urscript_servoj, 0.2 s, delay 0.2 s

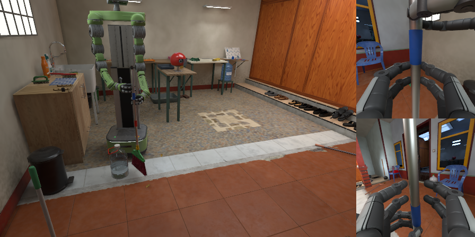R joints -30 -12 22 60 139 -38 -31, 492 155 903, 59 81 3, 81 -59 -4, 33, tips 19 -24 146, 18 25 146, -18 25 146, -18 -24 146. L joints 18 -10 1 57 145 -63 -39, 491 166 784, 93 -36 -2, -36 -93 -2, 14, tips 19 15 147, 18 -16 146, -18 -15 146, -18 16 147. Torso joints 774. Base. Camera 2213 387 1347, -92 9 -39, 9 100 2
servoj([-0.5150, -0.2124, 0.3775, 1.0558, 2.4289, -0.6590, -0.5489]) # right
rq_move(188) # right
set_thumb([0.019, -0.024, 0.146]) # right
set_index([0.018, 0.025, 0.146]) # right
set_middle([-0.018, 0.025, 0.146]) # right
set_ring([-0.018, -0.024, 0.146]) # right
servoj([0.3217, -0.1685, 0.0114, 0.9945, 2.5381, -1.1041, -0.6737]) # left
rq_move(226) # left
set_thumb([0.019, 0.015, 0.147]) # left
set_index([0.018, -0.016, 0.146]) # left
set_middle([-0.018, -0.015, 0.146]) # left
set_ring([-0.018, 0.016, 0.147]) # left
set_torso([0.774])
set_base([0.000, 0.000, 0.0000])

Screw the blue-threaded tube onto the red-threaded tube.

servoj([-0.4991, -0.2080, 0.3753, 1.0477, 2.4251, -0.6765, -0.5335]) # right
set_thumb([0.019, -0.024, 0.147]) # right
set_middle([-0.018, 0.025, 0.147]) # right
set_ring([-0.018, -0.024, 0.147]) # right
servoj([0.3007, -0.1710, 0.0151, 1.0008, 2.5384, -1.0756, -0.6889]) # left
rq_move(254) # left
set_thumb([0.018, -0.011, 0.134]) # left
set_index([0.018, 0.023, 0.121]) # left
set_middle([-0.018, 0.022, 0.122]) # left
set_ring([-0.018, -0.019, 0.128]) # left
set_base([-0.052, 0.072, 0.0434])
